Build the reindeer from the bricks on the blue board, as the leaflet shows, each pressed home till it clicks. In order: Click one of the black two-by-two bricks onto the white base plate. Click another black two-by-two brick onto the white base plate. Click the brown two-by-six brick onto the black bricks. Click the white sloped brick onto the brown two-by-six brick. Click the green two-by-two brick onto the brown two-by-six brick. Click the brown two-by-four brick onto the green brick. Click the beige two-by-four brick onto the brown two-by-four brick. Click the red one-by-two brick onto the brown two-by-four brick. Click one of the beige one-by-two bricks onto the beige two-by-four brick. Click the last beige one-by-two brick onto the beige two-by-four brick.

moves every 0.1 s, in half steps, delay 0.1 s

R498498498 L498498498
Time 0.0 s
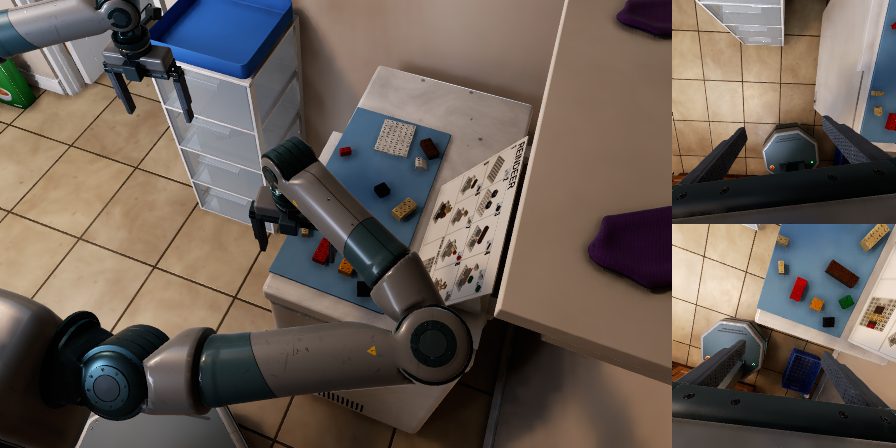C557 R486716371500600500598500481128e535662304 L404703453500600500598500482128e325646423

B501501498
B502504494
B504507488
B506511481
B509515475
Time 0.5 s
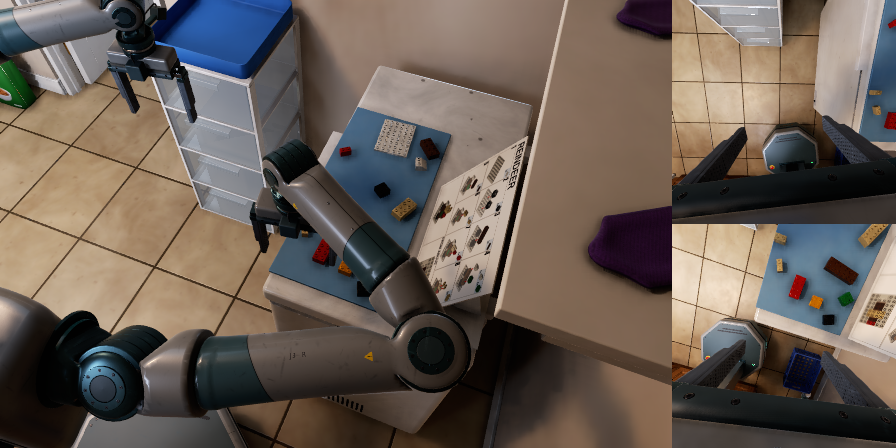C557 R486716370500600500598500479128e534662302 L407703454500600500598500479128e326646425

B511518469
B513521463
B515524457
B517527452
L496498498 B519530447
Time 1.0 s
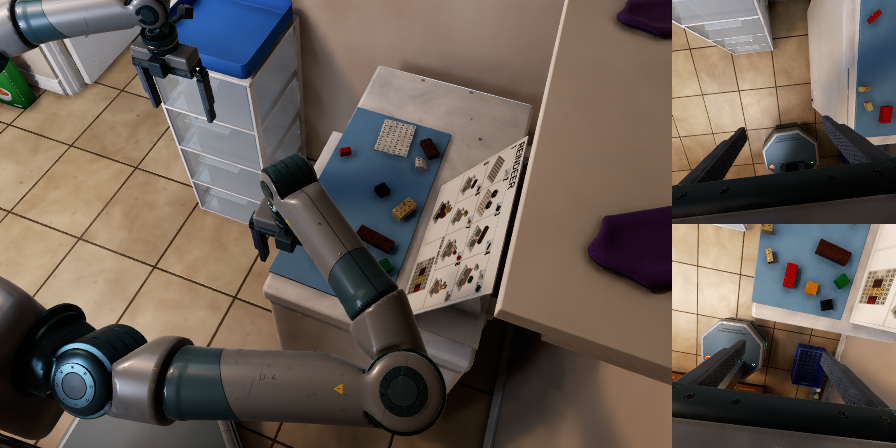C557 R486716362500600500594500466128e525662289 L419703456500600500594500466128e334646438

B521533442
B523536438
B524538434
B526539429
B527541426
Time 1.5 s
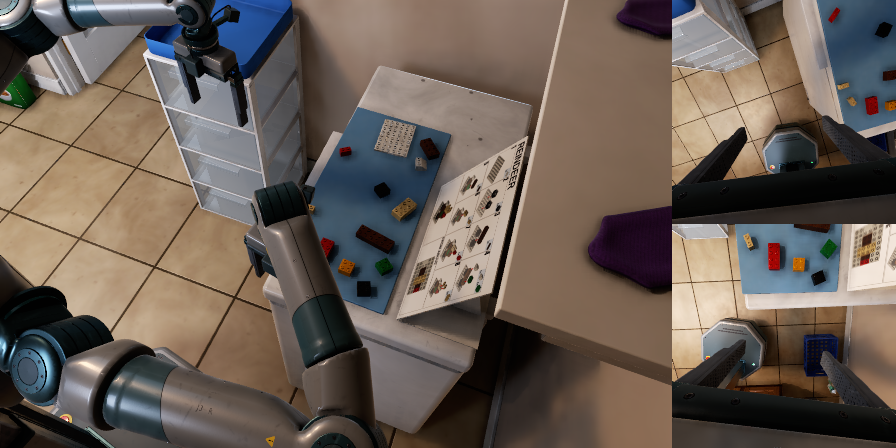C557 R483716349500600500583500445128e505662270 L440703456500600500583500445128e352646458

B528543423
B529544421
B531545419
B531546417
B531547416
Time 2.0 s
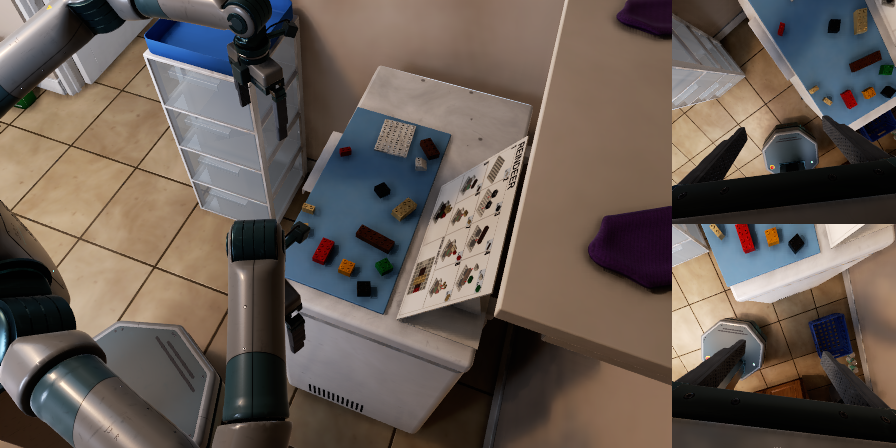C557 R475716334500600500563500422128e473662252 L466703449500600500563500423128e382646476

B532547416
B532547415
B532547415
B531547417
B530546418
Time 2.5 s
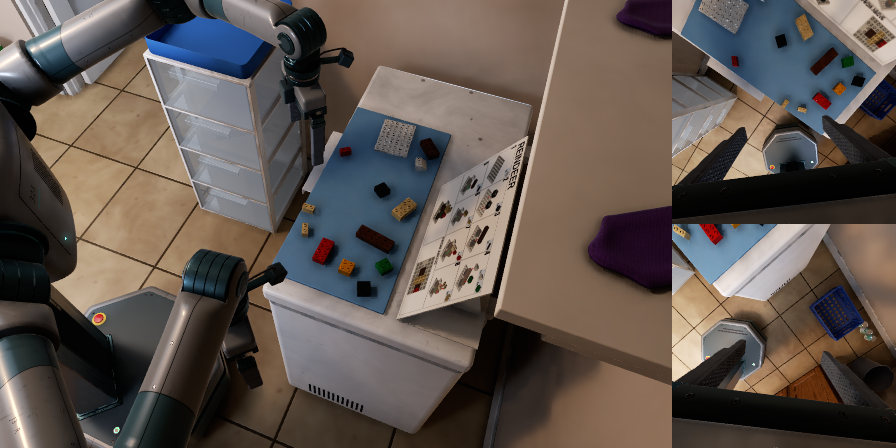C557 R462716321500600500535500406128e434662244 L490703433500600500535500406128e420646485

B530545419
B529544421
B528542424
B527541428
B526539431
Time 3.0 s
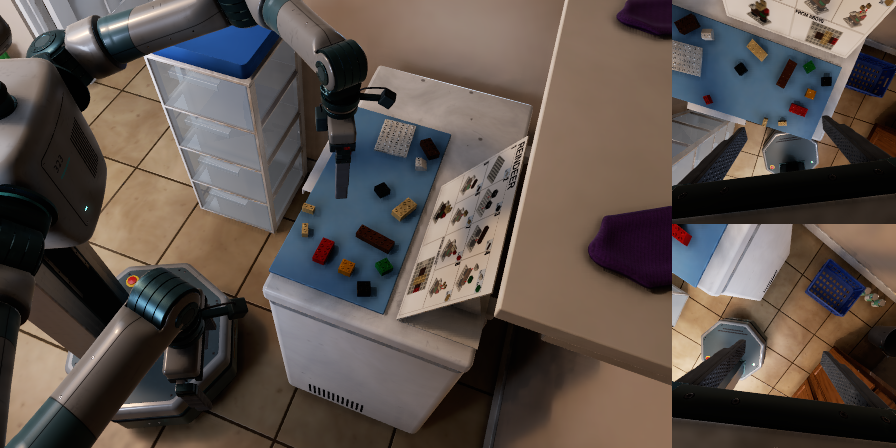C557 R447716313500600500506500400128e397662248 L507703412500600500506500400128e455646482

B524537434
B522534439
B520532444
B518529448
B517526453
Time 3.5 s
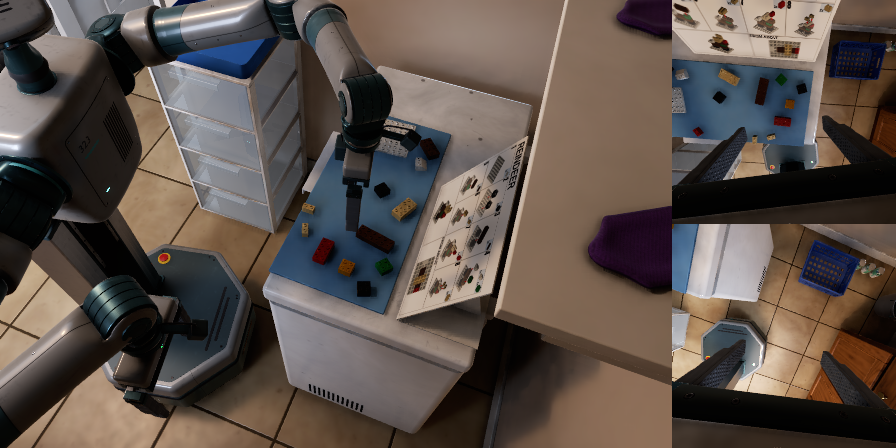C557 R434716311500600500482500402128e369662259 L515703393500600500483500402128e482646473

B515523459
B512521465
B510517471
B508513477
B506510483
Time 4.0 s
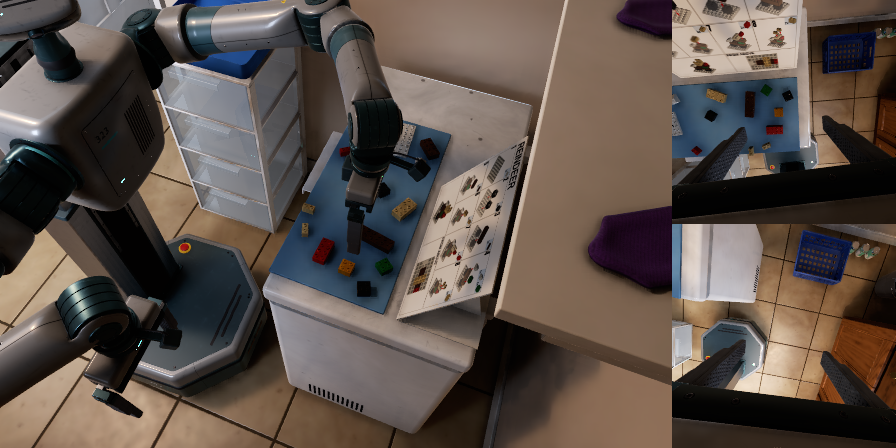C557 R426716311500600500469500405128e354662269 L518703381500600500469500405128e498646463

B503507489
B501503495
hold
hold
hold
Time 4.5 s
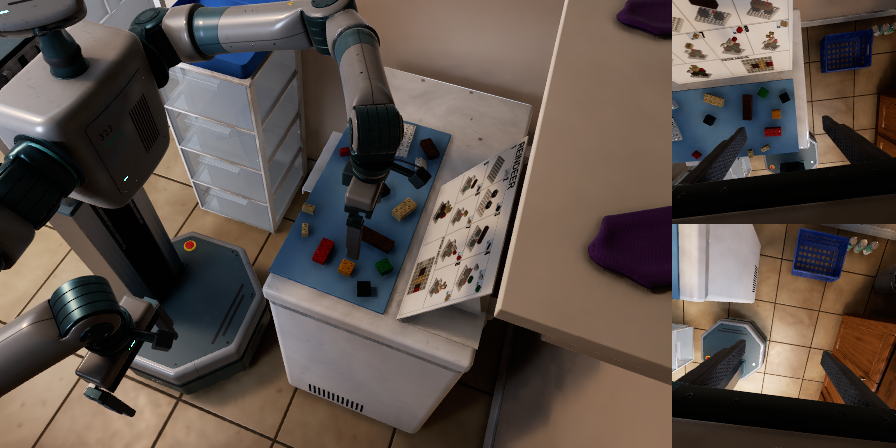C557 R424716311500600500466500406128e350662272 L518703378500600500467500406128e501646461

hold
hold
hold
hold
L500516502500496500460
L502540502500492500460
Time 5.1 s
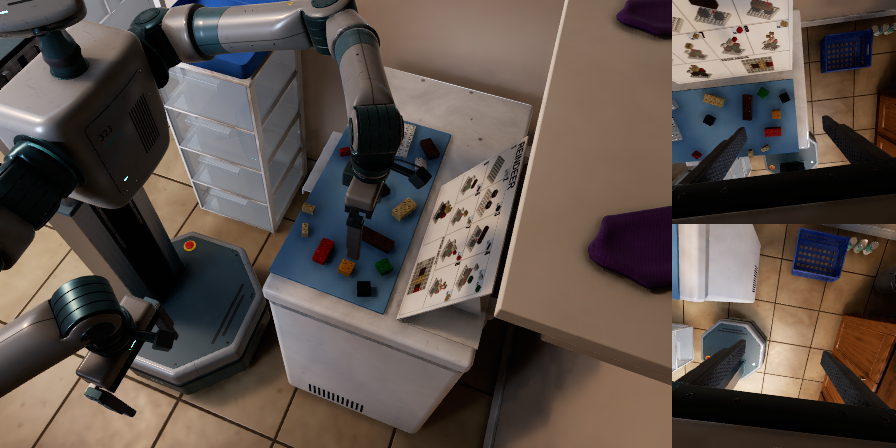C557 R425716311500600500466500406128e350662272 L518703378500600500467500406128e501646461

L504576500500486500460
L506602498500482500460
L508622498500480500464e514566498
L508632498498478498500e514568496
L508636498498476498500
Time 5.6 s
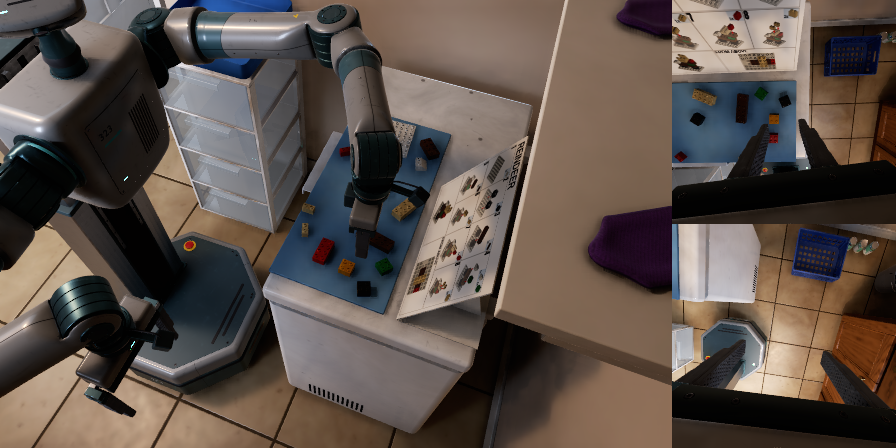C557 R425716311500600500466500406128e350662272 L519719377500600501476500403050e503655461

L508636498498474498500
L506632498500476500500
L506622498500478500500
L504598498500482500500e499560482
Re504498500 L504570498498488498500e498540488
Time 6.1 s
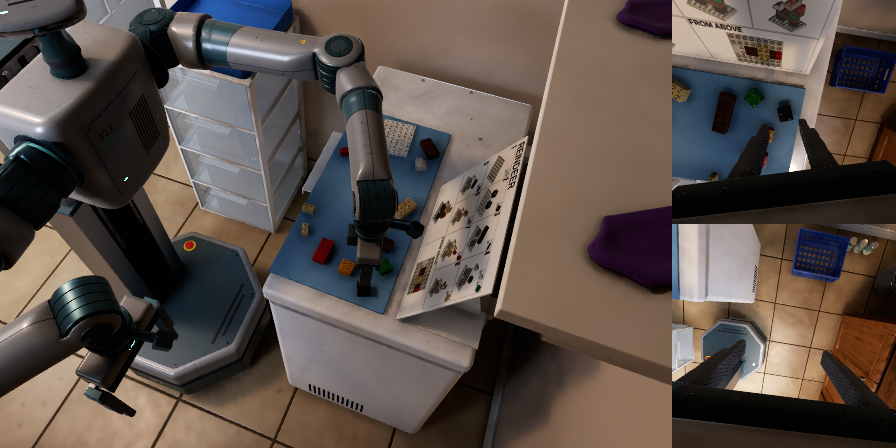C557 R425716311500600500466500406128e350662272 L521748376500600501494501400050e505672460

L502538500498492498500
hold
L500502502
hold
hold
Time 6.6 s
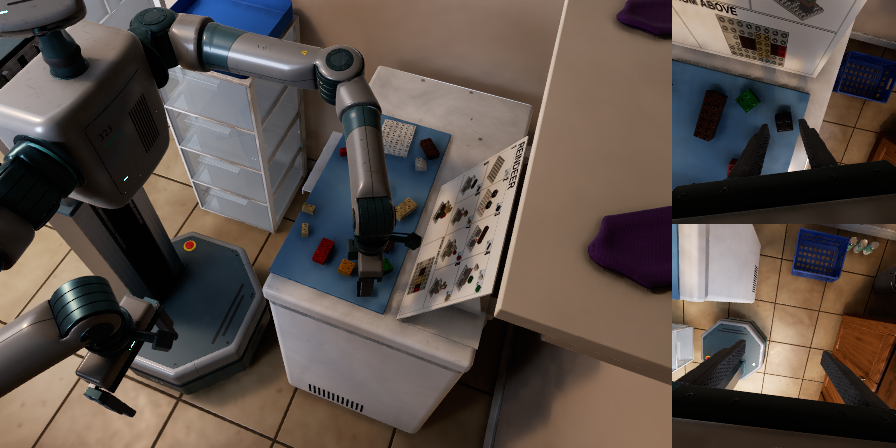C557 R424716311500600500466500406128e350662272 L522758376500600500500500400050e505676459

hold
hold
L496496506
hold
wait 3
L498508500
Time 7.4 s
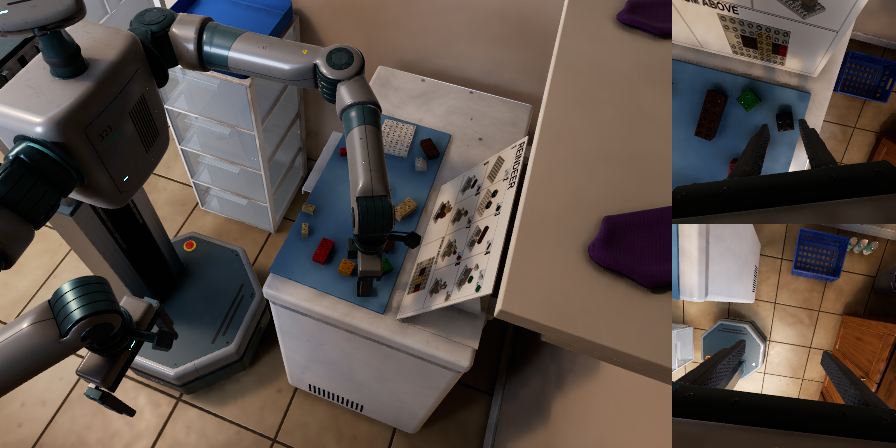C557 R424716311500600500466500406128e350662272 L522758376500600500500500400050e506676459

L498520500
L498532500
L500538500
L498536500
L498530502
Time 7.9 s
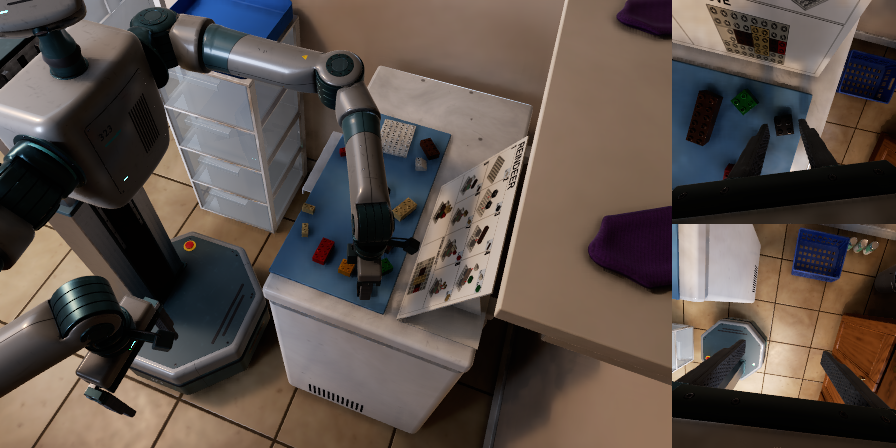C557 R424716311500600500466500406128e350662272 L522763376500600500500500400050e505679458

L500518502
hold
hold
L498498504500500502460
L498498504500500502460
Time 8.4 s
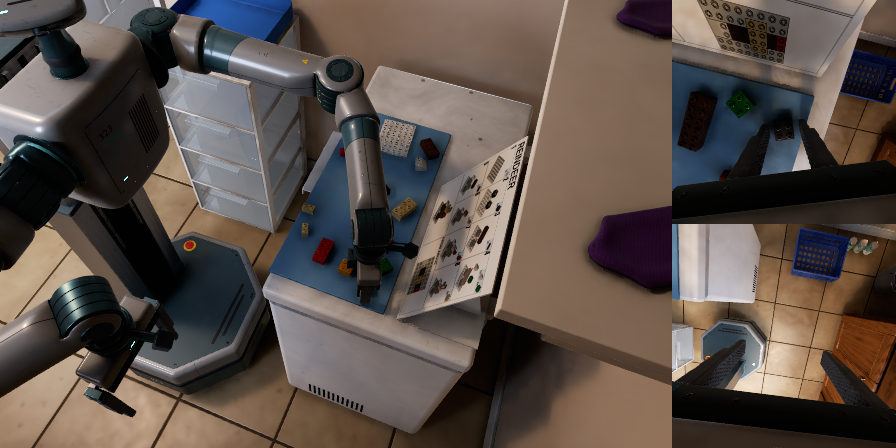C557 R424716311500600500466500406128e350662272 L522767376500600500500500400048e505682458

L498498502500500500467
L498498502
hold
hold
hold
L500480504
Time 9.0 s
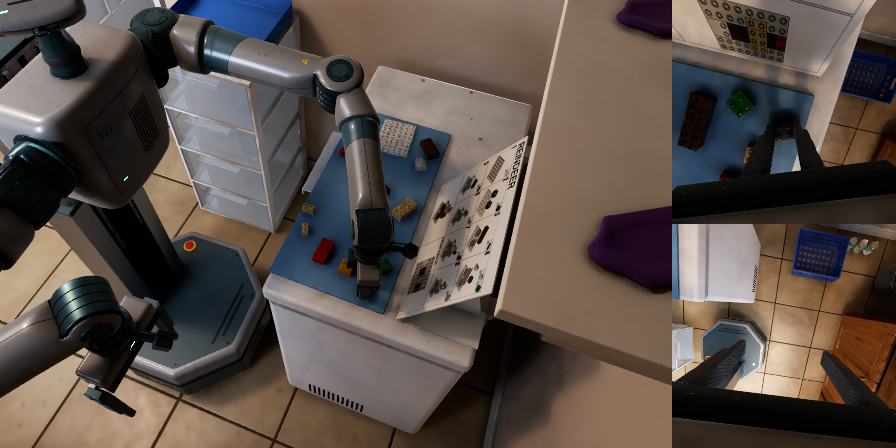C557 R424716311500600500466500406128e350662272 L522767376500600500500500400030e505682458

L500458506500502500500
Re504500500 L503434518500504500500e505460516
L505424534500506500500e509454530
L512430562500506502500e514456558
L517446586500506502500e517464580
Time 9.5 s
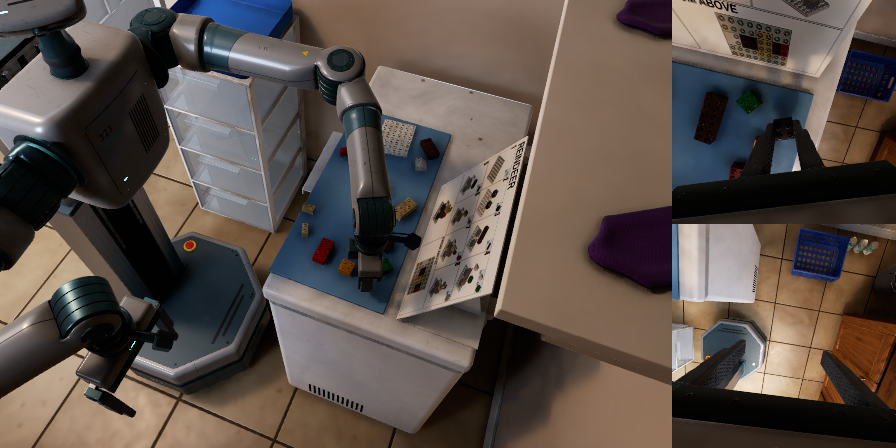C557 R424716311500600500466500406128e350662272 L522758378501600500498500400030e506677461

L523470609500506502500
L528484625500508502500
L528494633500508502500
L528498637500510500500e506496624
L528498637500508500500
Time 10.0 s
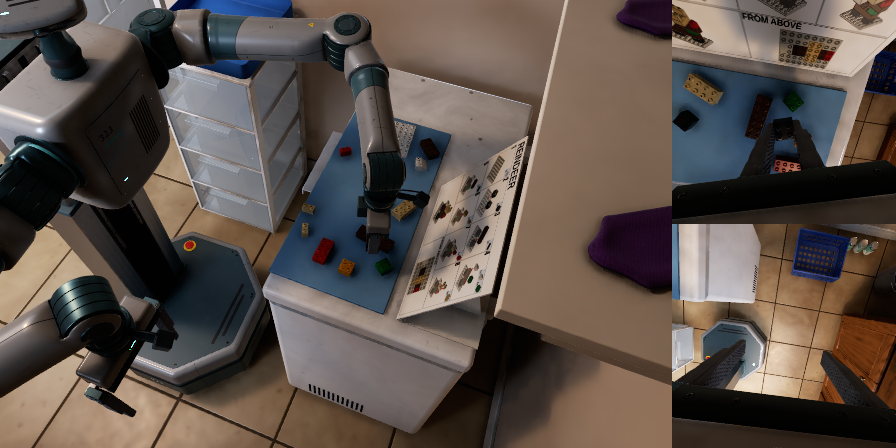C557 R425716311500600500466500406128e350662272 L527751400500600500493500400030e510672483

L528498637502508500500
L530498637502508500500
L530500637502508500500
L528500637500508502500e478498611
L528500637500508502500
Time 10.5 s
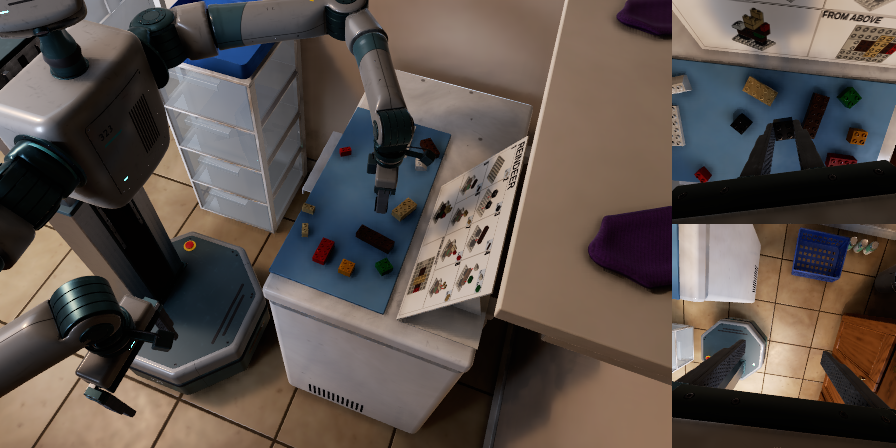C557 R424716311500600500466500406128e350662272 L534751429500600500486500401030e508672510

L528500637500508500500
L528502635502508500500
L528506635502510500500
L530508635502510500500e463508585
L530512637500508500500e461508581
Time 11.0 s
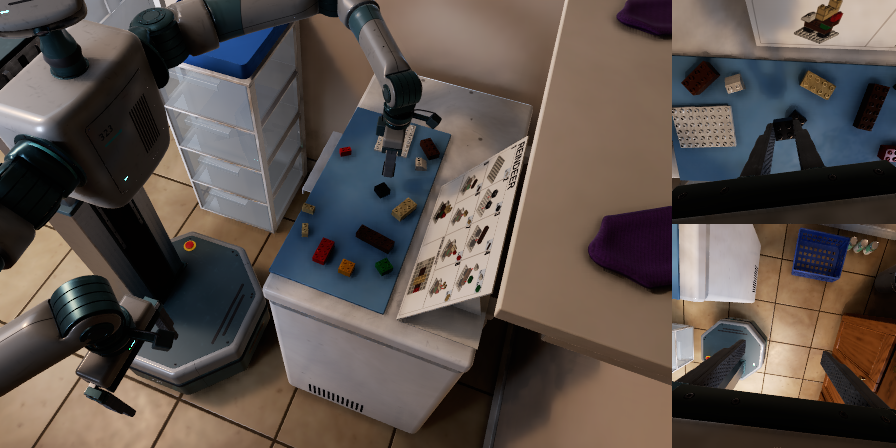C557 R424716311500600500466500406128e350662272 L540752458500600500480500402030e501672533

L530516635500508500500e458510577
L528522635500508500500e458514571
L528524633502508500500e460514563
L528524629502508498500e462516557
L526522619502508498500e467514547
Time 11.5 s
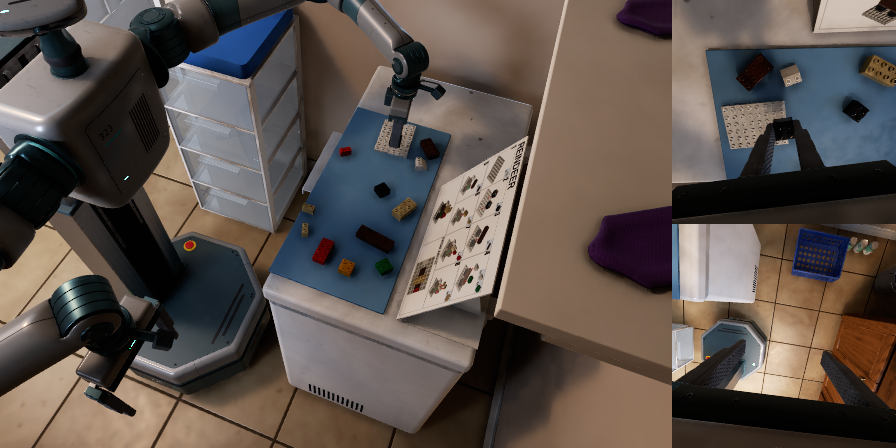C557 R425716311500600500466500406128e350662272 L547756487499600499474499404030e492675551

L519518595e473508535
L512516570500504500500
L507514540
L503512516
L500512504
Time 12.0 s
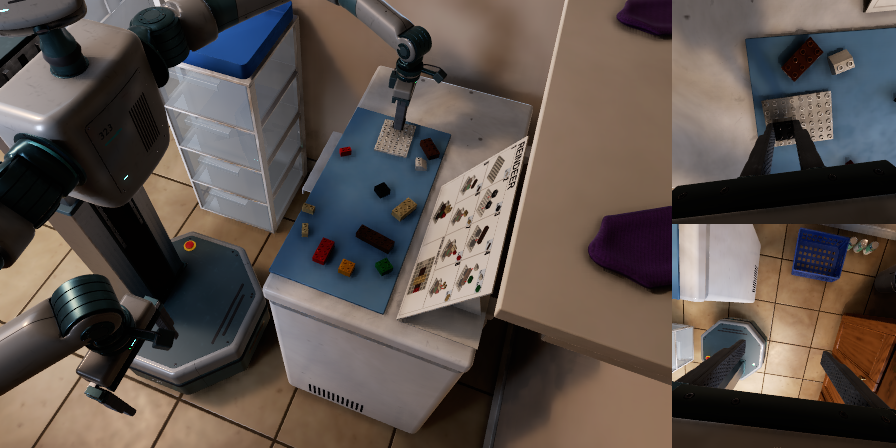C557 R425716311500600500466500406128e350662272 L551760506499600500470499405030e486677558

L498508500
L498504500
hold
hold
hold
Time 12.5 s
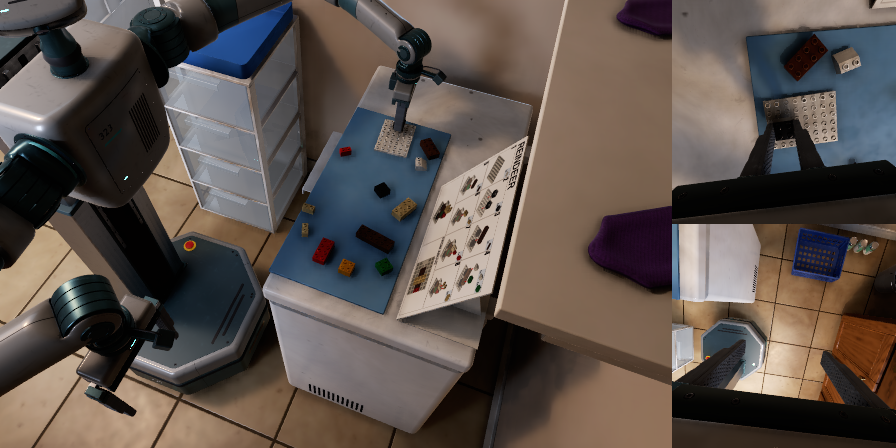C557 R425716311500600500466500406128e350662272 L551762507500600500470500405030e486678558

hold
hold
L498498498
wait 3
L498500500
L496504500
L496506500
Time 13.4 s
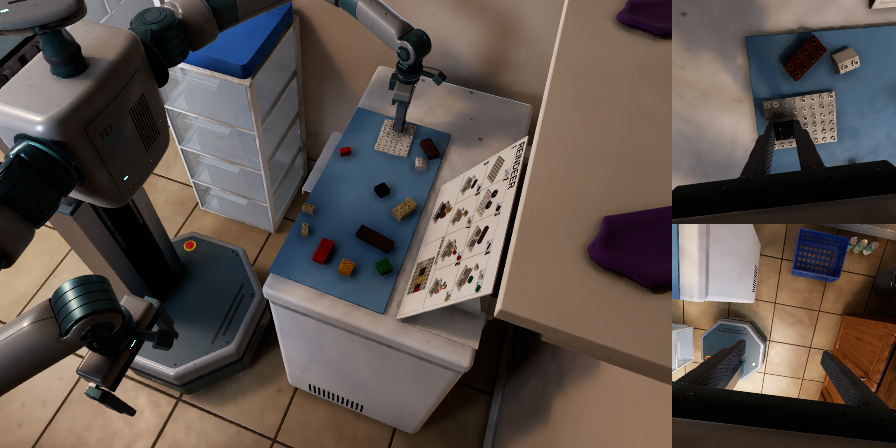C557 R425716311500600500466500406128e350662272 L551762506499600500470500405030e486678558

L496506500
L498506500
L498506500
L498508500
L498510502
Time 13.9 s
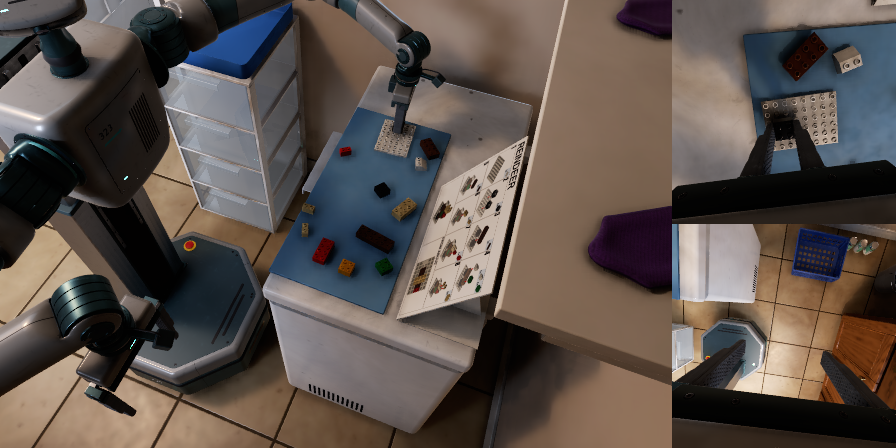C557 R425716311500600500466500406128e350662272 L551764506499600500470500405030e486678558

L498516502
L498520502
L498522502
hold
hold
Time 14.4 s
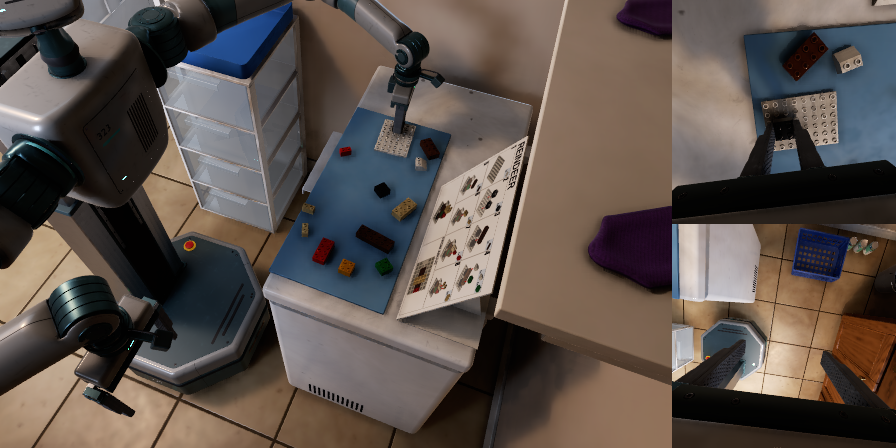C557 R424716311500600500466500406128e350662272 L551764506501600501470501405030e486679558

L498502502
L498488502
L498486502498502502500
hold
L496494502
L496502502
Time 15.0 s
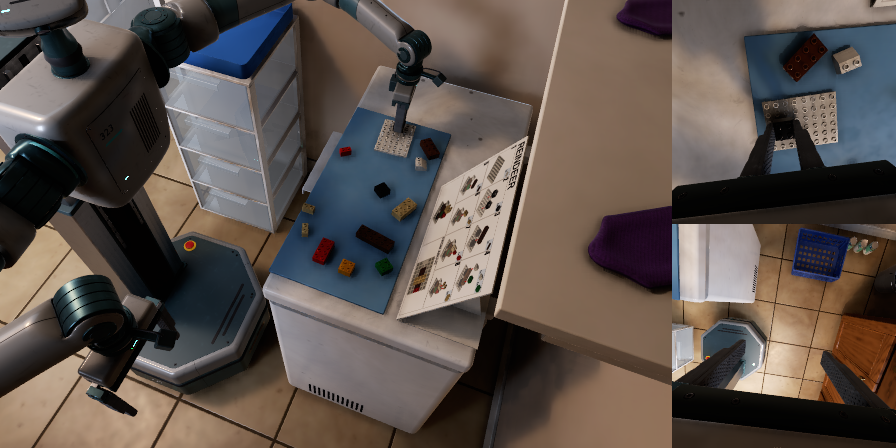C557 R425716311500600500466500406128e350662272 L552763506499600500469500405030e486678558

L498508502
L500510500
L500510500
L498510500
L498514500
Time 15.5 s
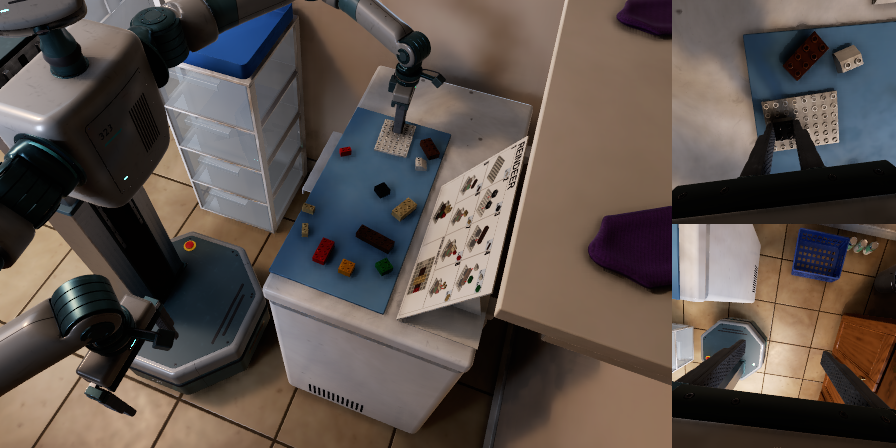C557 R425716311500600500466500406128e350662272 L551764507499600500469500405030e486679558

L498518500
hold
hold
hold
L498506502
L498502502500500500515
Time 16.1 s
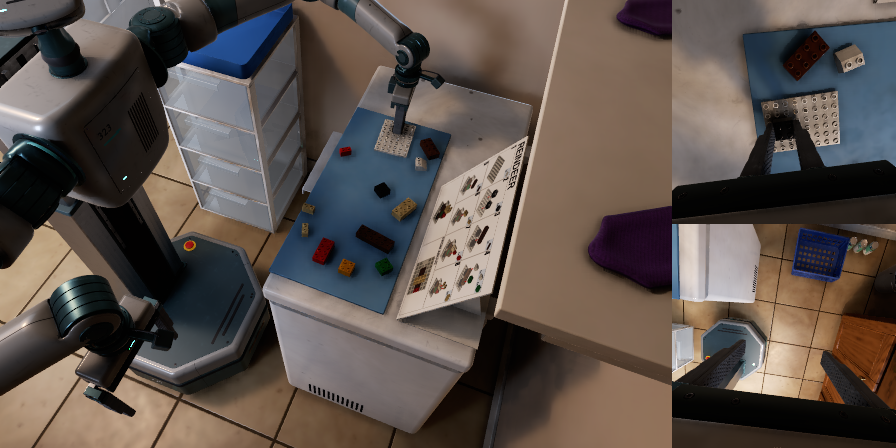C557 R424716311500600500466500406128e350662272 L551765506500600500469500405030e486679558

L498500502
hold
hold
hold
hold
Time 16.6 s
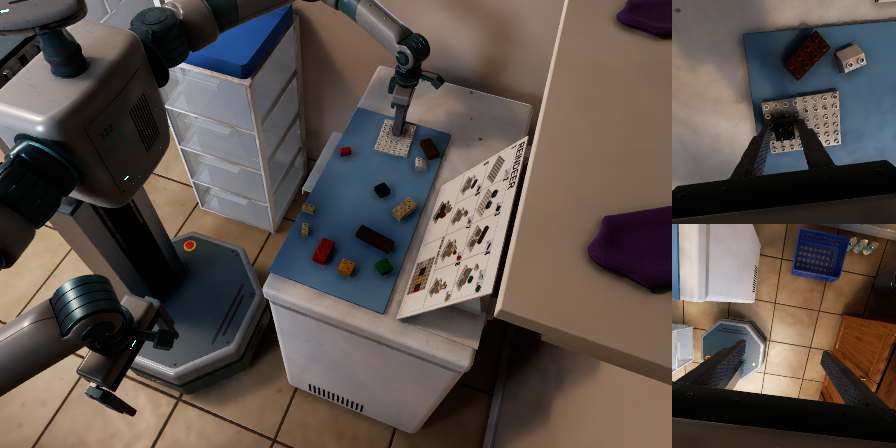C557 R425716311500600500466500406128e350662272 L551765507500600500469500405045e486679558

hold
hold
L498480500
L498460498500502500500
L496436488500512500500e502472496
L491426474500520500505
